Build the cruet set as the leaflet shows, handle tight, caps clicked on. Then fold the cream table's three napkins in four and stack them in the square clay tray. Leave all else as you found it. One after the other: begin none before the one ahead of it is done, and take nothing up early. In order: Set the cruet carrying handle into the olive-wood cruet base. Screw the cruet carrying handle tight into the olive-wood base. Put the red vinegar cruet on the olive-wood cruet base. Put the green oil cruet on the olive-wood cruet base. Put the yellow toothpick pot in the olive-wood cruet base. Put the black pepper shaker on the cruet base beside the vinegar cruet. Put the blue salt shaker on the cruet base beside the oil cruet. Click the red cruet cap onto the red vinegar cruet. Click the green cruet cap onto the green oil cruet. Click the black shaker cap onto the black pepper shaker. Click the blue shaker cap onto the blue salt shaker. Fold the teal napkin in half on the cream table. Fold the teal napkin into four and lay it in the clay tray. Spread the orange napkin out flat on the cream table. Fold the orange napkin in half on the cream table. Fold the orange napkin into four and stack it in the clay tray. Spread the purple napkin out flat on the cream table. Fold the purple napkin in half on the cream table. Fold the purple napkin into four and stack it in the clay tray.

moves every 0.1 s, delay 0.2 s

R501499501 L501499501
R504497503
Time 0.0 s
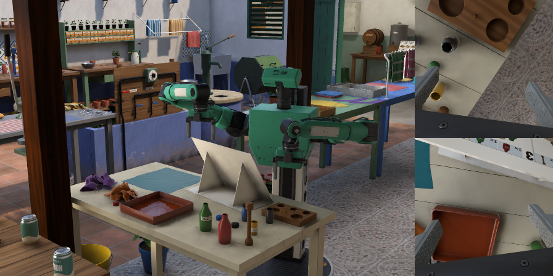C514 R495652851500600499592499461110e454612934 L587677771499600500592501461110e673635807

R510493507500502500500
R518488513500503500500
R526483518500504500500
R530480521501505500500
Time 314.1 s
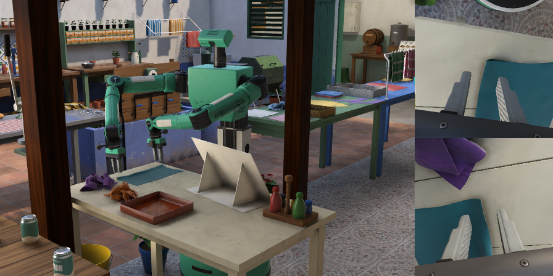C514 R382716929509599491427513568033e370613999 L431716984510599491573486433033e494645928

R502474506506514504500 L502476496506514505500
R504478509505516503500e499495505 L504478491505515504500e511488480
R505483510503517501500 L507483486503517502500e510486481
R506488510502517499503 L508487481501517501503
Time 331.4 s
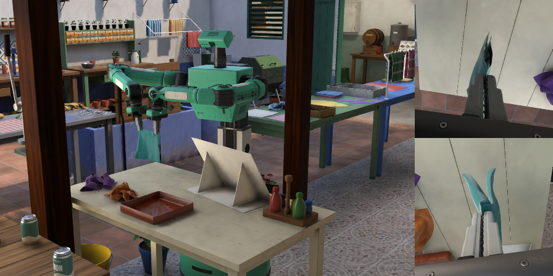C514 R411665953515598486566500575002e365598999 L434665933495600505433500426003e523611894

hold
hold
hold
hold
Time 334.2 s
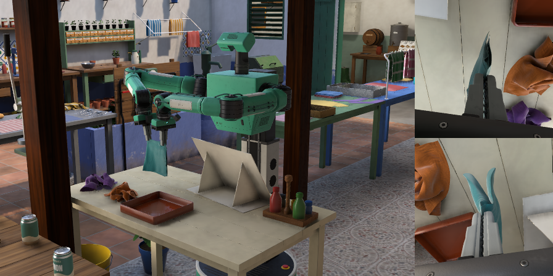C514 R429665895513598483578501563002e399598993 L449665872496600505422500437003e530611818

hold
hold
hold
hold
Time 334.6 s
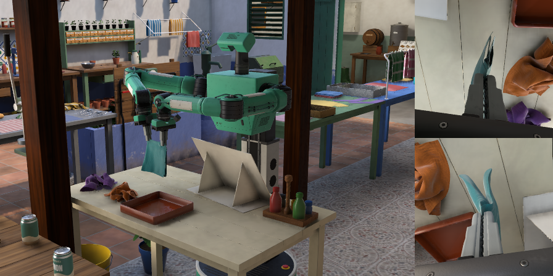C514 R429665894513598483578500563002e399598992 L449665871495600505422500437003e530611818

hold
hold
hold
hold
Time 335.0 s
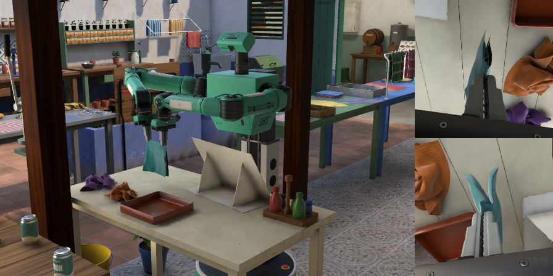C514 R429665894513598483578500563002e399598992 L449665871495600505422500437003e530611818

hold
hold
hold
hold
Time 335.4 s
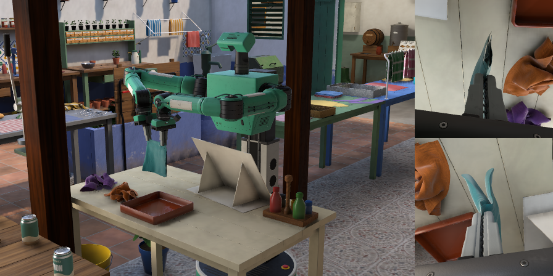C514 R429665894513598483578500563002e399598992 L449665871495600505422500437003e530611818

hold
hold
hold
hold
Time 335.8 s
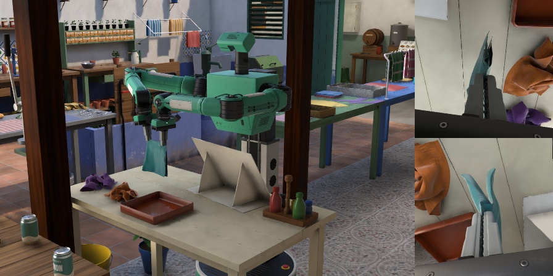C514 R429665894513598483578500563002e399598992 L449665871495600505422500437003e530611818

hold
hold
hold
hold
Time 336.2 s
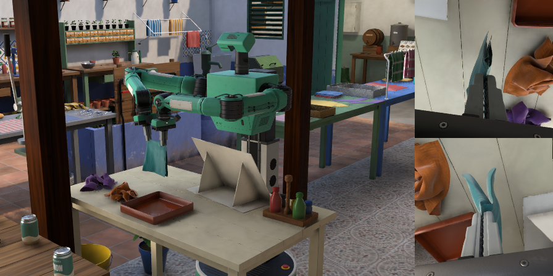C514 R429665894513598483578500563002e399598992 L449665871495600505422500437003e530611818

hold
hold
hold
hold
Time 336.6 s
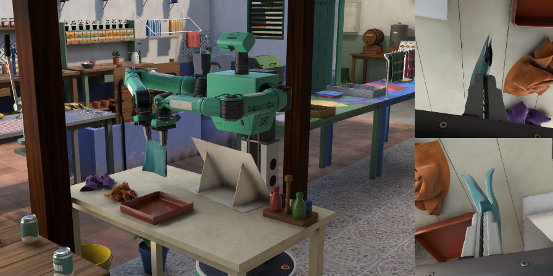C514 R429665894513598483578500563002e399598992 L449665871495600505422500437003e530611818

Le499482502
Le499465504
Le499457507
Le498458510
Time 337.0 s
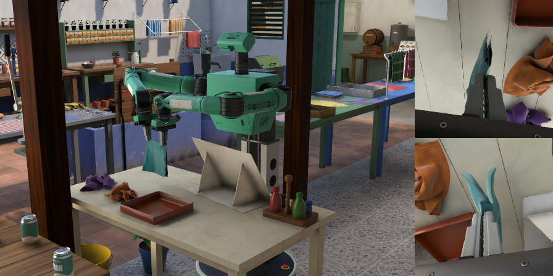C514 R429666894513598483578500563002e399598992 L449665871495600505422500437003e530608818

L502499500e498458513
Le498460515
Le497463518
L502498500e496464521
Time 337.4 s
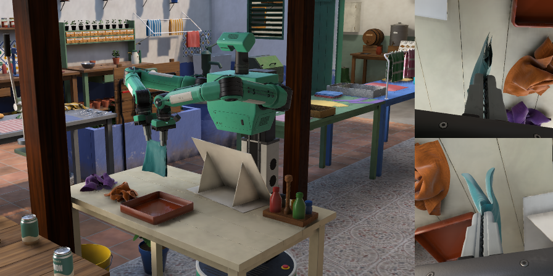C514 R429665894513598483578500563002e399598992 L449666872495600505422500437003e529590822

Le496472518
hold
L502499499
hold
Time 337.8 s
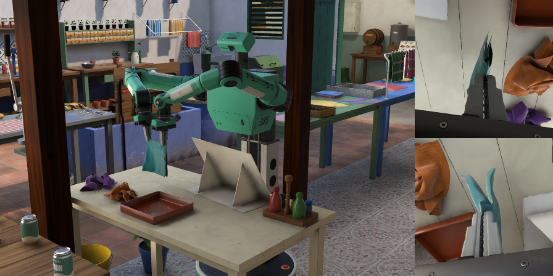C514 R429665894513598483578500563002e399598992 L449665872495600505422500438003e528575830

hold
hold
hold
hold
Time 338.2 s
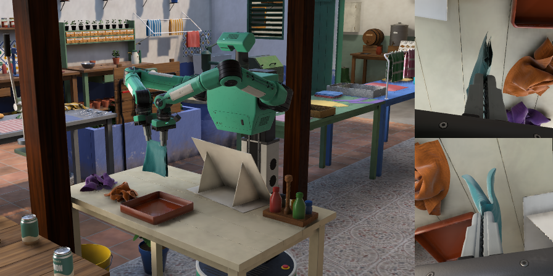C514 R429665894513598483578500563002e399598992 L449665871495600505422500438003e528574830

R501499493e498495491 L501499494500499500500
R500499485500499501500 L501500486
R500500476499498501500 L501500476499498501500
R500501470499497501500 L502502470499497502500
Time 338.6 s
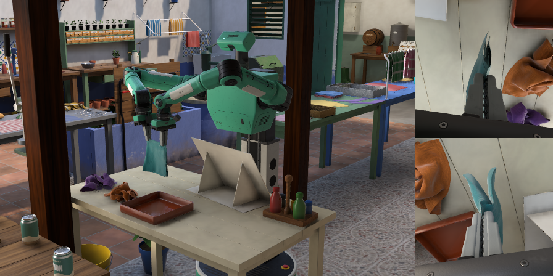C514 R429665893513598483578501563002e399597991 L448665870495600505422500437003e528574830

R499500466498497502500 L500500467499497502500
R499500465498497502500 L500500466498497501500e509504491
R499500464498497502500 L500500465498497501500e508503492
R498499464 L501500465498497502500e509503491
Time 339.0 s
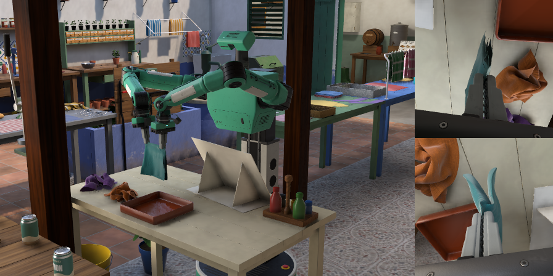C514 R428666880512598482575503566002e398596979 L448666857493600504425498434003e532575825

R498500463499497502500 L501500464498497502500
R499500463498497502500 L501500464498497502500
R499500464498497502500 L501500464498497501500
R498500464498497502500e506501467 L501501465498497501500
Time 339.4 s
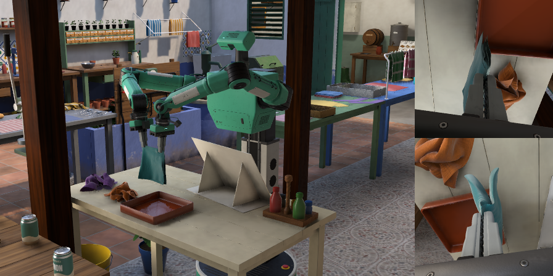C514 R427666864511598482572505569002e398596965 L448666842491600501428494431003e537576821

R498500464498497502500e508499465 L500501465498497502500
R499500464498497502500e509502464 L500501465499497502500
R499501464499497502500 L500501464499497502500
R498502464499498502500 L499502465498497501500e502510495
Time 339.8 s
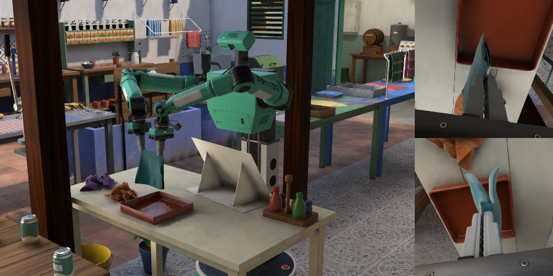C514 R426667849510597480569508572002e401596951 L448667827489599498431491428003e540579818

R497503464498499502500 L498504465497498502500e500510496
R496504465497499502500 L497504466497499502500e499511497
R495505465496500503500 L497506466497500503500e499514496
R495507465497500503500 L496506466497500503500e498516496
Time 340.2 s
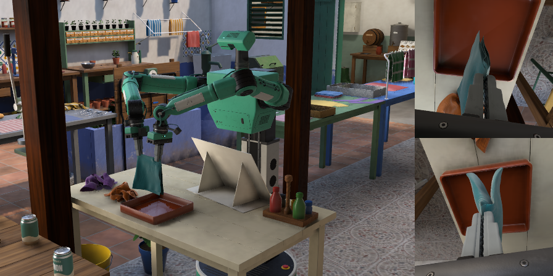C514 R425668833508597478566511574002e405597938 L447669812487599496434488426003e542582815

R496507465497500503500 L496507466497500503500e497518496
R496507465497500503500 L496506466497500502500e495518498
R496507468497500503500 L496507469497500502500e494518499
R496505472497500503500 L496505473498500502500e494516500
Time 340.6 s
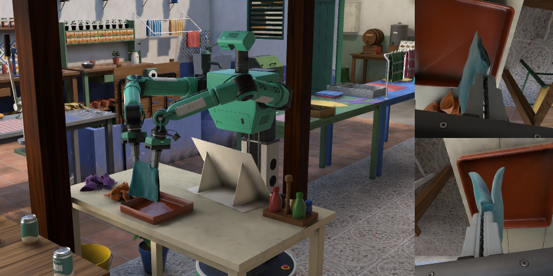C514 R423671818505597475566516574002e411601926 L445672798484598492434483426003e543587813

R497503479 L498504480498500502500e495513500
R498502486498501501500 L499501487e495510501
R500500494 L500500494
R501498499499500501500
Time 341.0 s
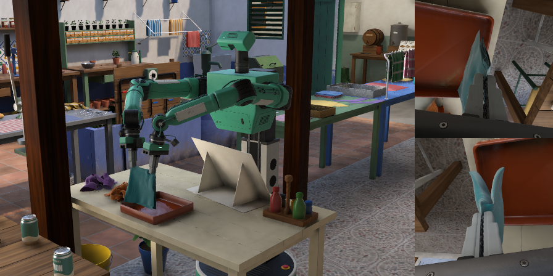C514 R421674807503596472565520573002e417605916 L444674787482598490435480427003e542592812

hold
hold
hold
hold
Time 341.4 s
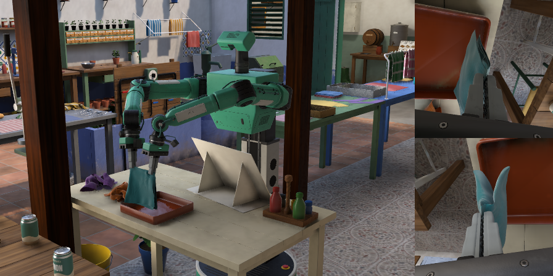C514 R421674806502596471565521573002e418605914 L444674786481598489435480427003e541593812

hold
hold
hold
hold
